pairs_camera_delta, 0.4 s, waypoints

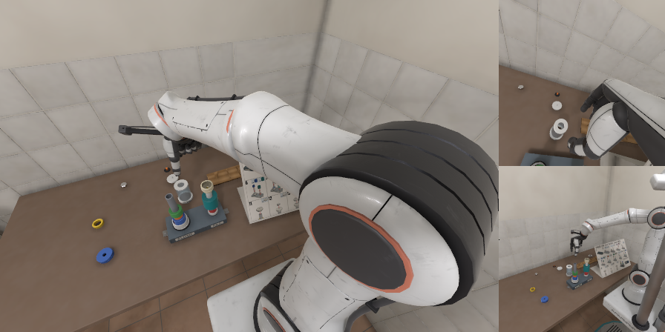R -245 -16 699, -17 72 67, -14 -70 70, 45, tips 21 21 176, 22 112 178, 9 62 105, -14 57 94, -30 55 85. Base. Camera 737, 0 -70 -71

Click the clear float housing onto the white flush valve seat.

position x=-28 y=+23 z=+56 rotation rx=-0.9 ry=-21.4 rz=-15.6 grip=+1 thumb thumb_x=+0 thumb_y=+1 thumb_z=+0 index index_x=+0 index_y=+0 index_z=+0 middle middle_x=+0 middle_y=+0 middle_z=+0 ring ring_x=+0 ring_y=+0 ring_z=+0 little little_x=+0 little_y=+0 little_z=+0 | base forward=+0 left=+0 turn_left=+0.0
